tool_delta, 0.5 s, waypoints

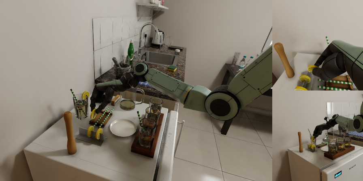R -141 404 586, -32 79 -52, -91 -9 41, 0, tips 20 46 148, 22 68 150, 8 53 77, -14 51 69. Camera 527, 4 45 89, 100 -9 0

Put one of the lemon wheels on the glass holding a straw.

R509399417486471551500t500506498i501494498m500500500r500499501
